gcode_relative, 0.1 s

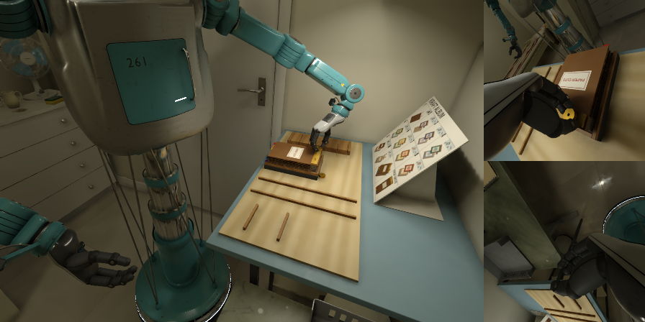R 369 -242 116, 70 72 -2, -4 1 -100, 24, tips 15 27 124, 21 67 125, 5 66 125. L 318 520 91, 0 0 -100, 23 97 0, 19, tips 14 -28 124, 24 -61 125, 6 -63 126. Base. Camera 741 -268 540, -64 57 -52, 67 74 -1

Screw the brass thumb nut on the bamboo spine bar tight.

T1 G91 G1 X0.0 Y0.0 Z0.0 A0.0 B0.0 C0.0 S24.6
T2 G91 G1 X0.6 Y-0.4 Z0.2 A0.0 B0.0 C6.1 S21.7
T2 M100 (thumb) 0.0 1.7 0.0
T2 M100 (index) 0.4 -1.0 0.1
T2 M100 (middle) 0.0 -1.5 0.4
